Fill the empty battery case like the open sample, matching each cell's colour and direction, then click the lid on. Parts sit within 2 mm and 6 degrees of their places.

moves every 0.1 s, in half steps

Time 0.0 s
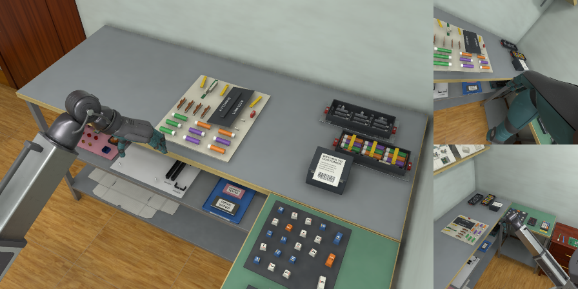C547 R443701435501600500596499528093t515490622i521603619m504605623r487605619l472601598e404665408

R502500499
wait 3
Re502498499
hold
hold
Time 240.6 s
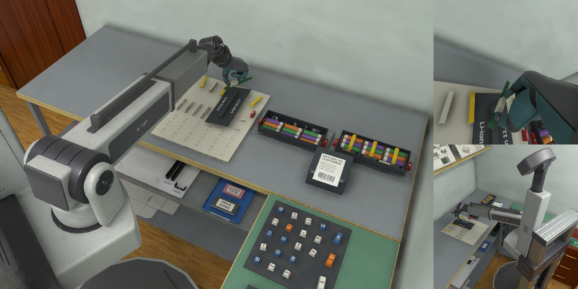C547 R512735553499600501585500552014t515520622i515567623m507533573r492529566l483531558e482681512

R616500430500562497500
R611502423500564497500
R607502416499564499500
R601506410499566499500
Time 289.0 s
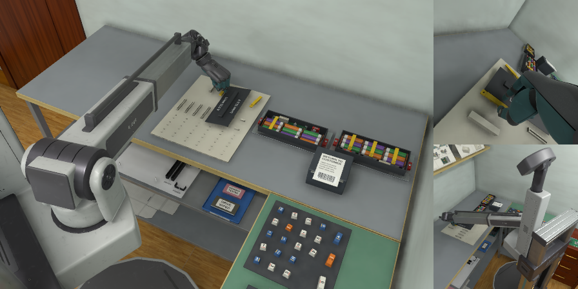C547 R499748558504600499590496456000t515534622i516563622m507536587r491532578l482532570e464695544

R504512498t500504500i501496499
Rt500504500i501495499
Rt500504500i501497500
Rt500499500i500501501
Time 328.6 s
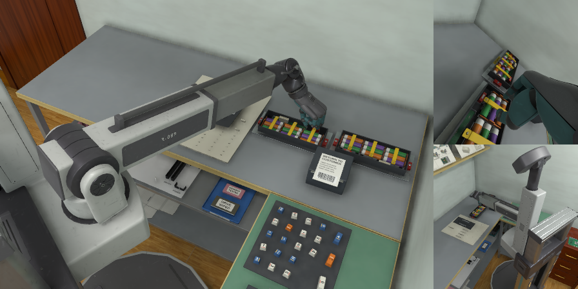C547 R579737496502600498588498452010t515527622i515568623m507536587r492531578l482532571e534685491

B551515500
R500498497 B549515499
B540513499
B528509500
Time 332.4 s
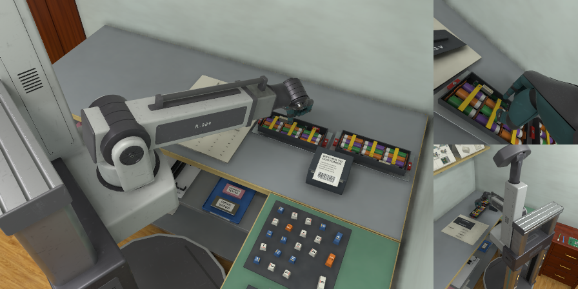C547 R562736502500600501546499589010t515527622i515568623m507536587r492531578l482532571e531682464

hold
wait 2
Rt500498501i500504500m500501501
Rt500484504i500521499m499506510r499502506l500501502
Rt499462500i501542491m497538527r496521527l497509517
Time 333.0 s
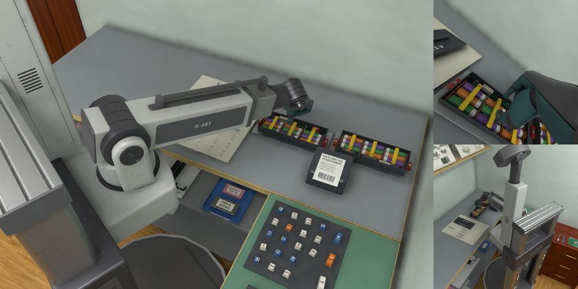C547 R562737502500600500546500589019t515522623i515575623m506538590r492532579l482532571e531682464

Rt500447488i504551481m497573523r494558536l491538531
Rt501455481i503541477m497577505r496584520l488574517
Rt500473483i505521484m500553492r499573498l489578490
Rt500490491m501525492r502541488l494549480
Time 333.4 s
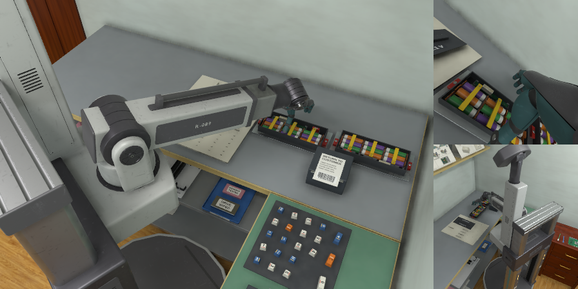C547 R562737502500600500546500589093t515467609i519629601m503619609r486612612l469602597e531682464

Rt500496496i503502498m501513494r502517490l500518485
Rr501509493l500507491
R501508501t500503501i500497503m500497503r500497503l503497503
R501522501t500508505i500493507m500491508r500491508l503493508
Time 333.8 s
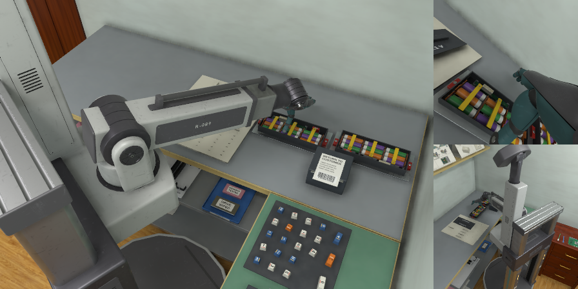C547 R562737502500600500546500589093t515463605i521630599m504631604r488630601l468621580e531682464

R503538500t500509508i500490509m500488510r500489510l502493508
R503552500500502500500t500511509i500489509m500489509r500490508l501494506
R501552501t500511507i500489508m500489508r500490507l501493506
R501542501t500511505i500489507m500489507r500489507l501491507
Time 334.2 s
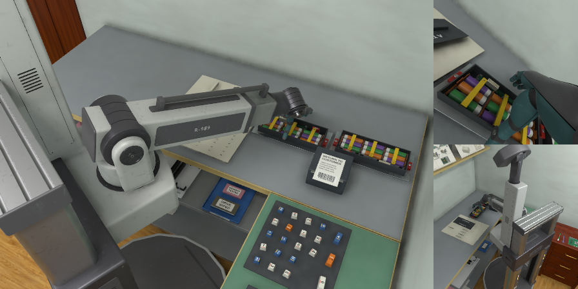C547 R562747503500600500547500588093t515477616i521617611m504616617r488615614l471611591e532690464

R501526501t500508503i500489507m500489506r500489505l500490507
Rt500505502i500490506m500489504l500491506
Rt500504502i500490505m500495502r500494501l500496503
R501500499t500506502i500495502m500496500r500496500
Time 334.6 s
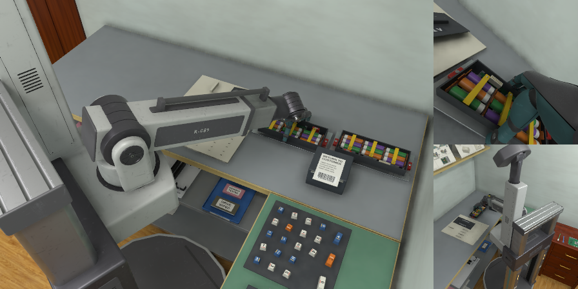C547 R562750503500600500547500588093t515486620i521605618m504603623r488604619l472601599e532693465

Rt500508502i500500499l500499501
Rt500504500i500496501m500499500r500496500l500497502
Rt500504501i500495502m500499501r500497501
Rt500508502i500490503m500495500r500497501l500497502
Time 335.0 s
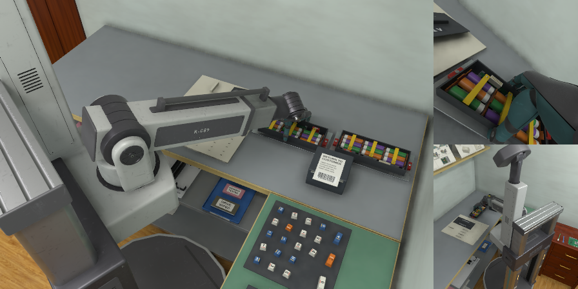C547 R562750503500600500547500588093t515492621i521605619m504602623r488602619l472598600e532693465

Rt500510502m500494500r500497501l500496502
Rt500511502i499490503
Rt500512502
Rt500513502i500490503
Rt500515502m500495501r500497501
Rt501516502i500489503
Rt501517502i499488503m500494500
R501502501t501519502m500494500
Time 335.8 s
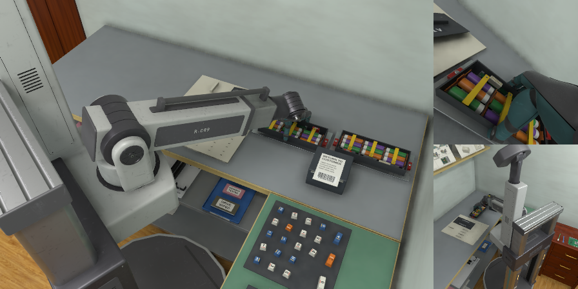C547 R562750503500600500547500588093t515493622i521603619m504600623r488601619l472595602e532693465

R503502511t501520502i499487503m500493500
R510502522t501522502i500488503
R516502536t501526503m501496501
R523502546t501531503i500493502r500499500
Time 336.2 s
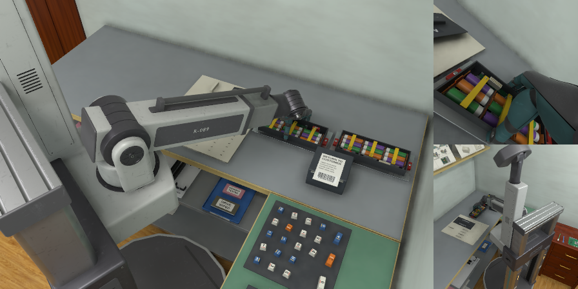C547 R563750505500600500547500588093t515489622i521598621m504596623r488598620l472594602e534693468

R527502551t501533502r500499500
R528502552t501534502i500491502m500497500r500499500
R527502551499500499500t501532502i500489502r500498500
R528502550t501533502m500496500
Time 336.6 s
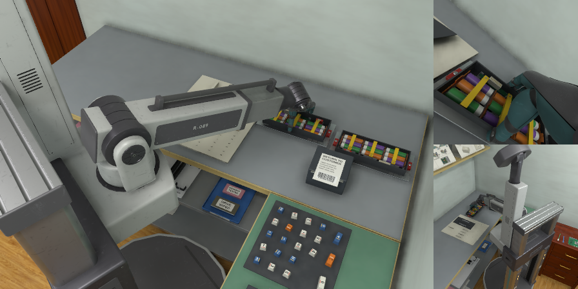C547 R567750515500600500547500588093t515490622i521600620m504597623r488598620l472594602e539693477

R529502551t501536501
R529502551t501538501i500489502m500495500r500498500
R529502551t501539501r500497500
R528502550t501540500i500488502m500494500
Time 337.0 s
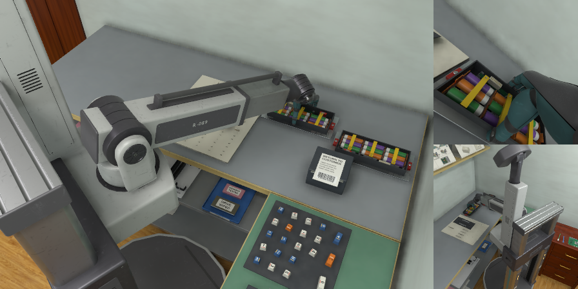C547 R573750525500600500547500588092t515490622i521599620m504596623r488597620l472594602e544694486

R528502552t502542500i500487503r500496501
R528502552t502543500r500495501
R529502551t502544499i500486503m500493500
R533502538
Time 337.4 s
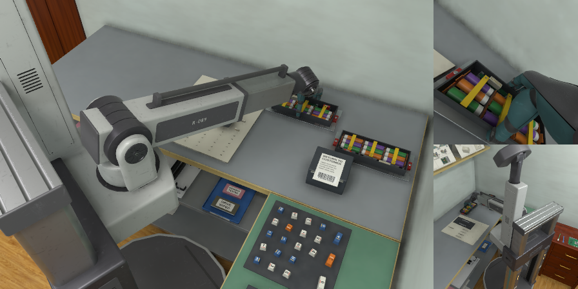C547 R578750535500600500547500588092t516490622i521599620m504596623r488596620l472594602e549694494

R542502522t500541500m500494500r500497500
R550502505500500500500t499537501i500488502m500496500r500498500
R555502487t497534501i499490502
R555502475t496531502i499490503m499496501r500497501
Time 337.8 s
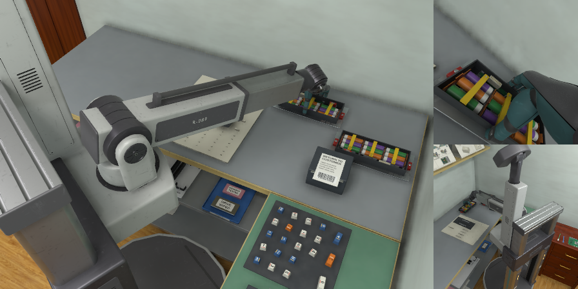C547 R586750537500600500546500589092t519492622i522601620m505597623r488597619l472594602e557695496

R554502471t495538500i499486503m499493500r500494501
R554502471t493534501r500494501
R555504469t492531501i499485504r500495501
R554504471t491529501i499487503m500493501
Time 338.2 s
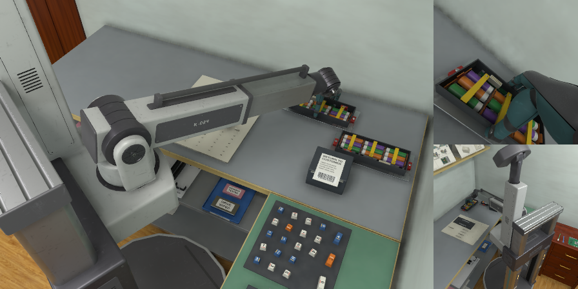C547 R596750532500600500546500589092t520493623i522602619m504598623r488598619l472594602e566695492

R554504471t491535500i499485504m500492501r500494501
R557504470t491538500i499484504m500491501
R557504470t491540499i499483504
R554504471t490541498
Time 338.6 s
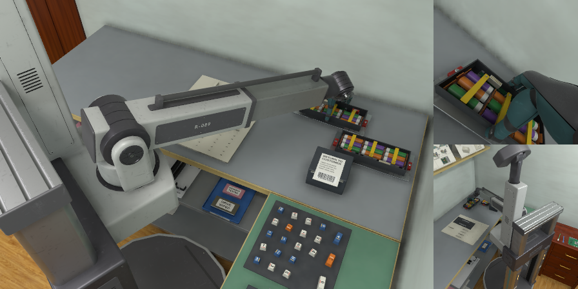C547 R605750527500600500547500588092t519492623i522602620m505598623r488598619l472594602e575695488

R554504471
R555504469
R557504470t491541498m500490500r501493501
R554504471
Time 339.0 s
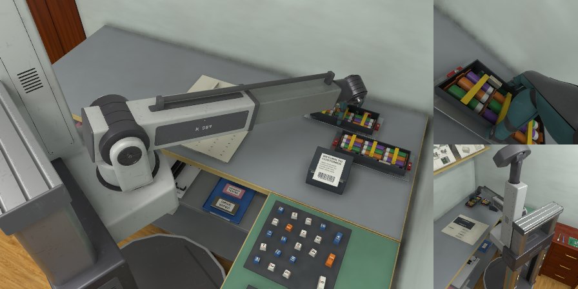C547 R615750521500600500547500588092t517492622i522602620m505598623r489598619l472594602e584695484

R554504471t491540498
R551504473
R547504475
R534504480t491536499i499487503m499492500
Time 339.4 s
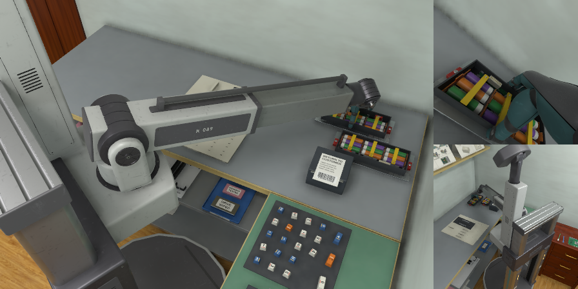C547 R624750517500600500547500588092t516492622i523601620m505598623r489598619l472594602e592695481

Rt490531500i499489502m499493500r500494501
Rt490527501i499491502m500494500
Rt491525501i499492502m500495500r500495501
R507504495t491523501i499493502
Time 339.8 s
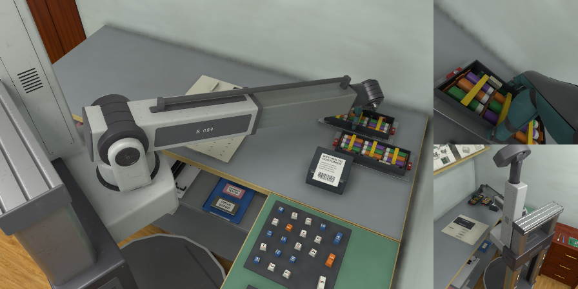C547 R625750516500600500547500588093t515492622i522602620m505598623r489598619l472594602e594695480

Rt496511501i500496501m500497500r500497501
Rt501500500i500499500m500499500r500499500
Rt501499500i500499500m500500501r501500500l500501500
Ri500501500m500501500r500501500
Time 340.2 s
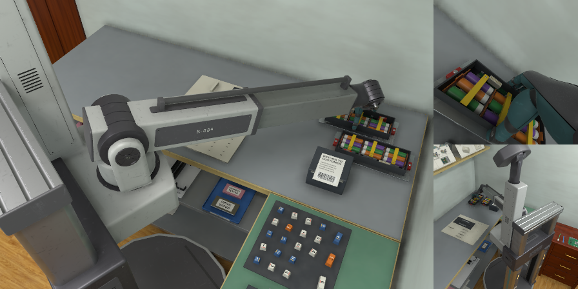C547 R626750516500600500547500588093t516490622i523603619m505599623r489599619l472594602e594695480

Rt499500500m500501500l500501499
Rt499500500i500501500m500501500r500501500l500502499
Rt499496498i500504498m500505500r500505500l500504498
Rt500491495i499508494m499512496r499512496l500507496
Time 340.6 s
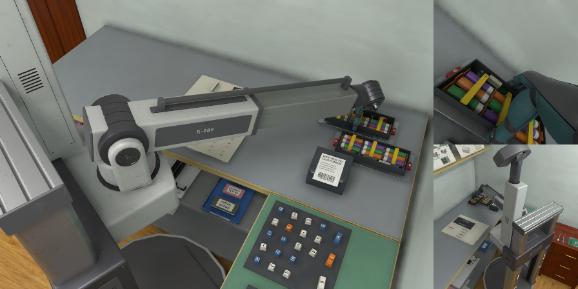C547 R626750515500600500547500588093t516488621i523606618m505601623r489602619l472597601e594695479

Rt499490494i499511492m499514493r499515494l500511493
Rt499492496i499507495m499511494r499510495l500513491
Rt500497498r499506496
hold
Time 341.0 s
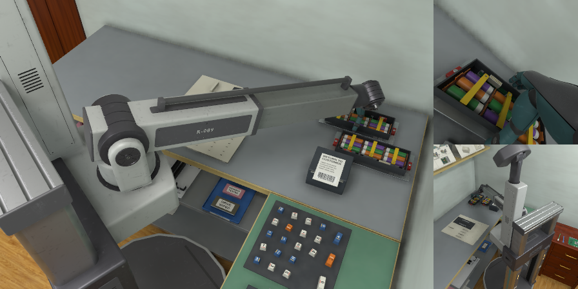C547 R626750515500600500547500588093t515478616i522615612m504616616r488617613l472611591e594695479

R500492500m500501499r500501499
R500482500
R497468500
R494454500
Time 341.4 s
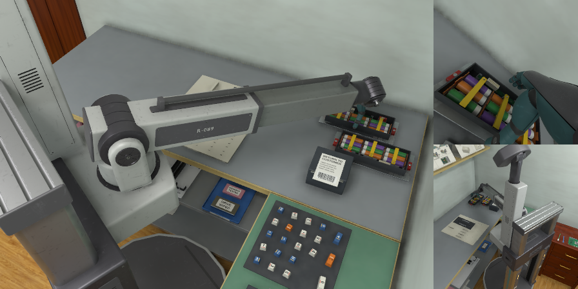C547 R626745515500600500547500588093t515479616i522615612m504617616r488617612l472612591e594692479

R487444499
R479438500
R477444501
R482458502
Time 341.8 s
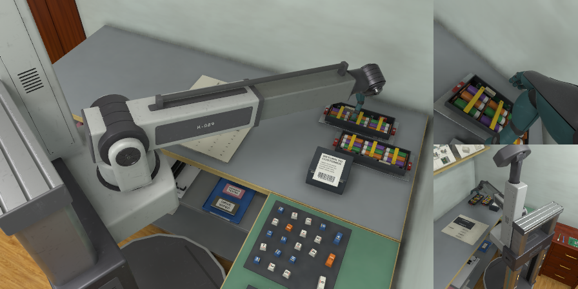C547 R622733515501600500547500588093t515479616i522615612m504617616r488617612l472612591e590682479

R490476502
R497490500
R500498500
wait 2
Ri499499500m500499501
Rt500502502i498497502m500485504r500493503l500499501
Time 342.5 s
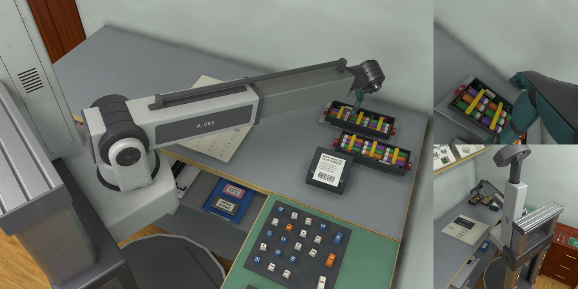C547 R621731516500600500547500588093t515479616i521615612m504616616r488617612l472612591e588679479

Rt502506504i496493505m500457501r499467507l500484510
Rt501509506i496490506m501432482r501436494l504450511
Rt500509504i496491504m502442473r503428470l508430491
Rt500506502m502466473r503452466l509442472
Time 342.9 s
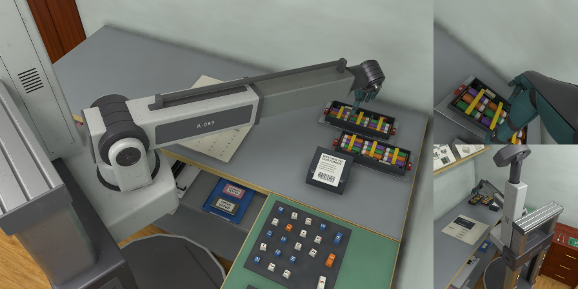C547 R621731516500600500547500588076t516487621i517605618m505550604r489553608l475563602e588679479

Rt500503501m501488485r502481476l506470471
Rt499501500m501495492r501495491l503492487
Rr501497492l502498493
R494500503500498500500t499504500i500497501r501497493
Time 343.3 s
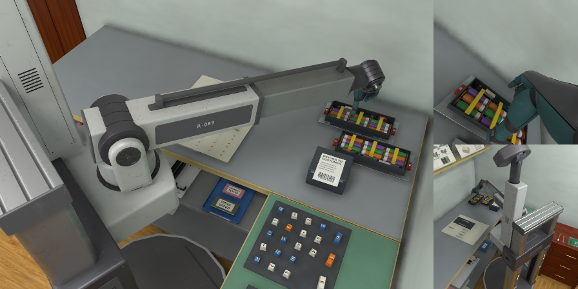C547 R621731516500600500547500588065t515490622i515603618m506537588r491533583l481533574e588679479

R485500511500494500500t500508500i500494502
R467502521500486500500t500510500i500491503
R449504532500478500500t500511500i500492502r500500499
R428504540500472500500t500511500i500493502
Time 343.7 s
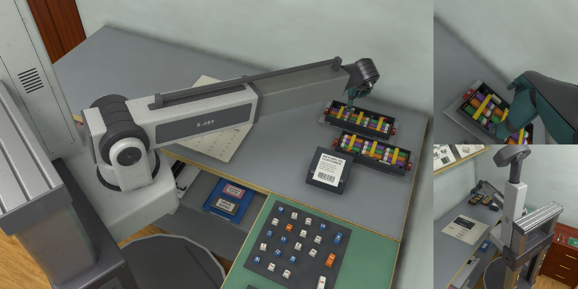C547 R614732520501600500538500592050t515501622i515595621m506537587r491531579l482533571e584679482

R409504550499464501500t500511500i500493501
R395504553499460501500t500509500i500492501
R388504552499456501500t500507500i500491501
R386504545499454501500t500505500i500491501
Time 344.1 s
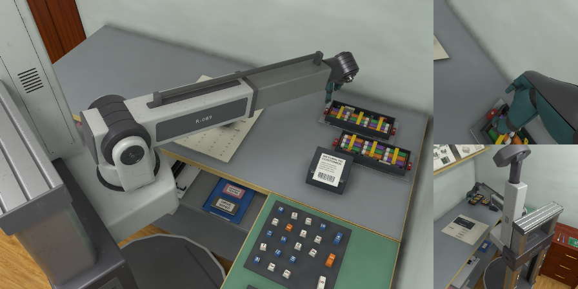C547 R593733531501600499511501599033t515513622i515585623m507537587r491531579l482533571e572680491

R383504540499454501500t500504500i500491501
R379502536500452500500t500504500
R378502530500452500500t500504500i500499500
R377502526499450501500t500499500i499503500
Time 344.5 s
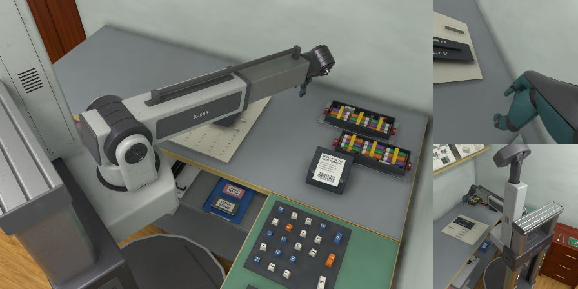C547 R568733538503600498477503597024t515518622i516577623m507537587r491531579l482533571e556680498

R378502519499450501500t500500499i499500500
R376502512499448501500t500501500i500502500
R374504505499446501500
R375506497499446501500
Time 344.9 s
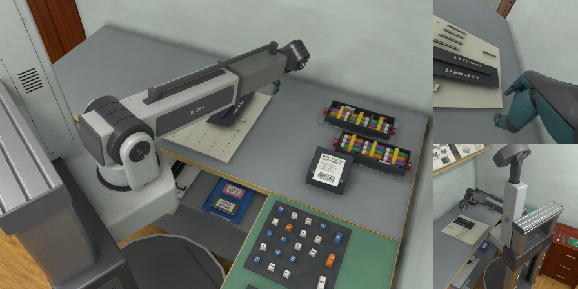C547 R541734541504600498443504582024t515519622i515579623m507537587r491531579l482533571e540680505

R381510492500446500500
R392514488500450500500
R410518486499456501500i500504500
R433518488499466501500t500507499i500498500m500499498r500500498l501500499
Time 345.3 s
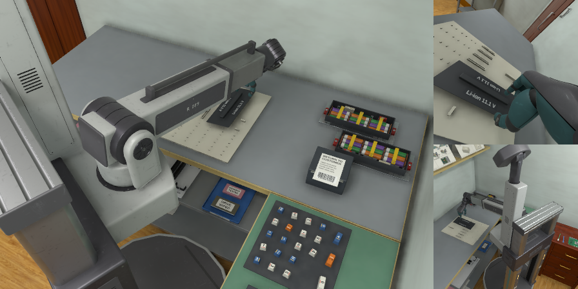C547 R518737539506600499418505556024t515519622i515581623m507537587r491531579l482533571e524682509

R456516489499478501500t500500499i500503500m500500499r500500499l501500500
R474510493499486501500t500498500i500499500
Ri500499500m500500501l500500501
hold
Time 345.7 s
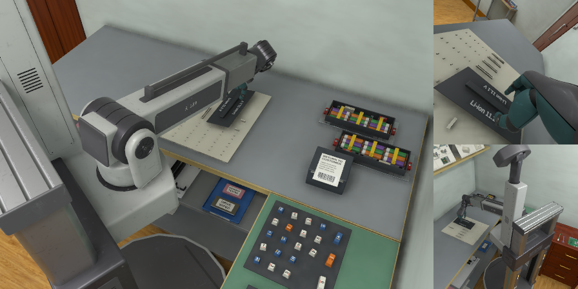C547 R511739538506600499412505546024t515519622i515580623m507537586r491532578l482532570e519684510

R501500499500500500500i500498500
R501500499
hold
Ri499499500
hold
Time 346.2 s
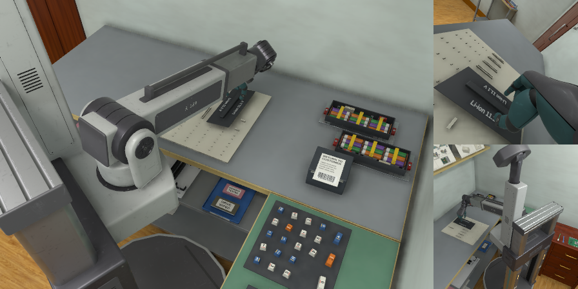C547 R511739538506600499412505546023t515519622i515578623m507536587r491532578l482532570e519684510

hold
R496510496499502499500t500503500i500501500
R491520492496504496500t500504500i500502500
R487528491496504496500t500504500
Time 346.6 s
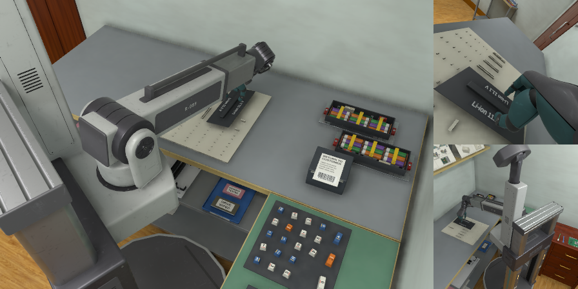C547 R510741537507600498412507547022t515520622i515578623m507536587r491532578l482532570e518685509

R488530492496504496500t500504500i500506500
R493528493t500504500
R498522496t500504500
R501512499t500504500
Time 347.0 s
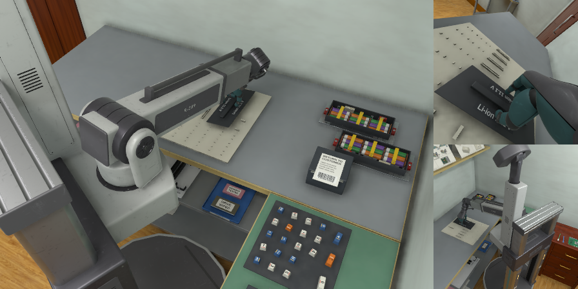C547 R508747536509600495413510549020t515525622i515584623m507536587r491532578l482532570e515689509

Rt500504500
Rt500503500
Rt500503500
Rt500503500
Rt500503500
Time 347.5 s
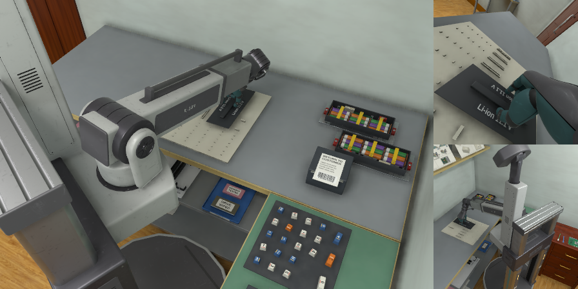C547 R508748536509599496413510549015t515530622i515584623m507536587r491532578l482532570e515690509

Rt500504500
hold
Rt499504500
Rt499504500
Rt500500499
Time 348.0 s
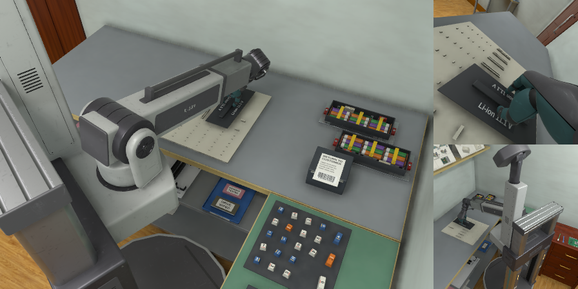C547 R508748536509599496413510549011t515534623i515585623m507536587r491532578l482532570e515690509

Rt501508496i501490500m500499498r500499498l501500499
Rt502516493i502481500m500498496r500499496l501499496
Rt502520491i502477498m500498496r500499496l502499496
Rt502519493i502479496m500498496r500499496l502499496
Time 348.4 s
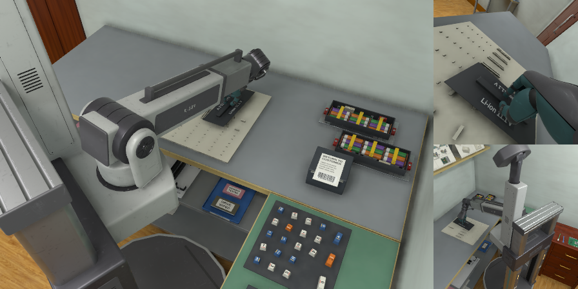C547 R508748536509600496413510549000t517543618i516571623m507535584r492531575l483531566e515690509

Rt501518494i501482496m500498496r500499496l502500496
Rm500498496r500499496l501499496
Rt502518492i502483496m500498496r500499496l501499496
Rm500498496r500499496l500499496
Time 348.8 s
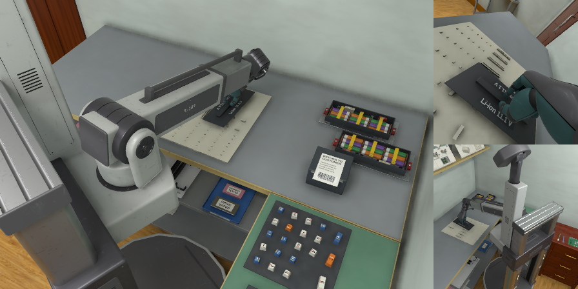C547 R508747536509599496413510549000t516544620i516571623m506535582r492529571l484530561e515689509

Rr500499496
R503498500m500499496r500499496
R503492500m500499496r500499496l500501499
R503478500
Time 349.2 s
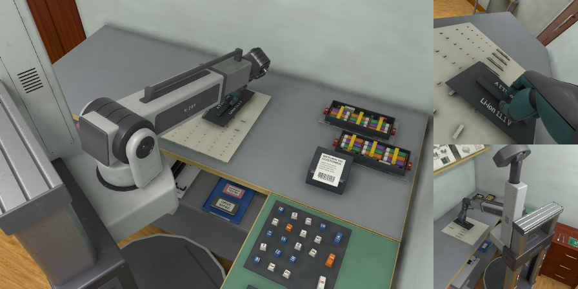C547 R508746536509599495413510549000t517545619i516570623m506535580r492528567l483530558e515689509

R507466501500504500500t501518491i502482496m501499496r500500497l500501499
R533458506501514501500
R560456511501526501500t502517492m501499496r500501498
R590462514503538503500
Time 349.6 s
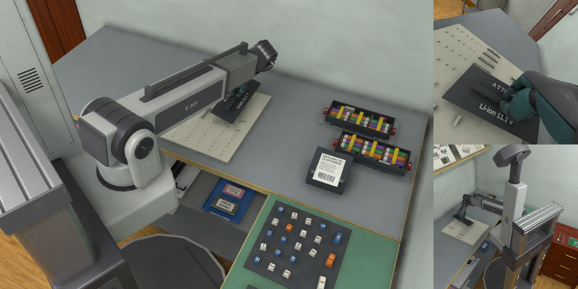C547 R514739537508600495419509557000t515546620i517567622m507535578r492528565l483531557e520682508

R611472514502548504500t504518491m500499496r500501498l501500500
R624486510503552506500
R628496505504552504500
R629500498504550501500t504519490m500499496
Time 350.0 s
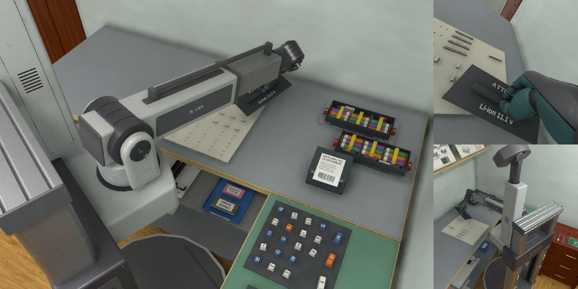C547 R542735540502600496447505585000t515546620i517567622m506535576r492529564l483531557e538680504

R628500492504548501500
R625500487504546501500
R625502481504546498500t505519490m501499497
R623502474504546498500
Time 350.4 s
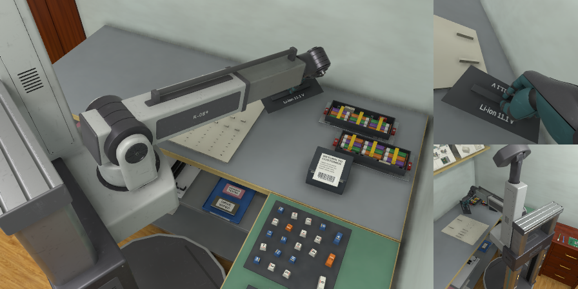C547 R568735537500600498478502598000t515547620i517567622m507535573r492529564l483531557e556681498

R623502469504544498500
R621500464504542498500
R620500460504542498500
R618502453504542498500
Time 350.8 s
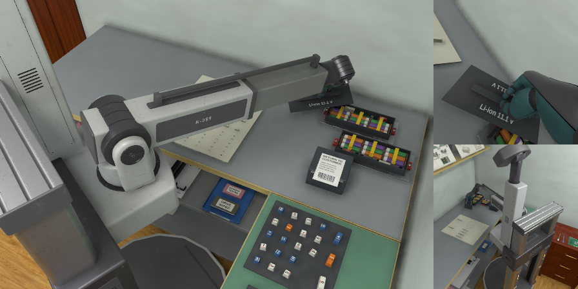C547 R593735529499600501509499600000t515547620i517567622m507534573r492529564l483531557e571682489

R615504448504540498500t506519490m500498498
R608508447503538497500
R602510447503536497500
R590512449501532499500
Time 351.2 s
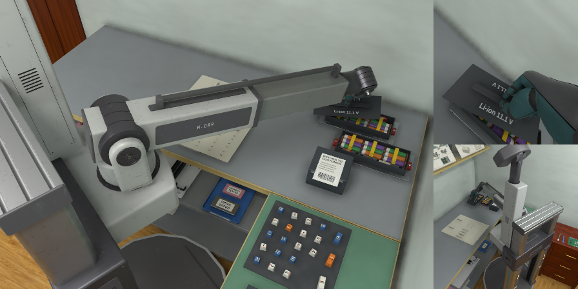C547 R616736518501600504535496593000t516546620i517567622m507533572r492529564l483531557e585684480

R573512455501526499500t506520489m500499498
R551510468501518499500
R531508477501512499500t501518491i501483496
R515504489500506497500
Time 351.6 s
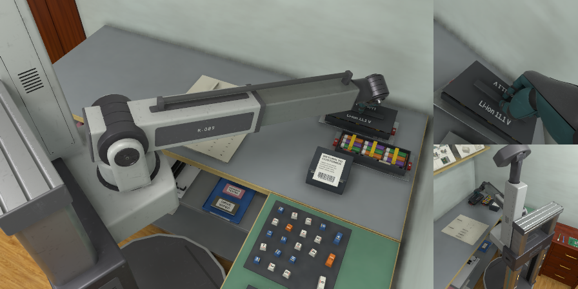C547 R625738512501600505546495588000t516546621i516567622m507533572r492529564l483531557e592686474

hold
Rt503520490i502483496
hold
hold
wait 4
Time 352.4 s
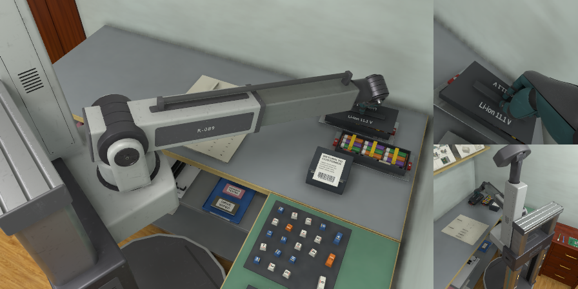C547 R625738512502600505547495588000t516546621i516567622m507533571r492529564l483531557e592686474

R499500501497502503500
R500500503494504503500
R500498503493504505500
R500498503493502505500
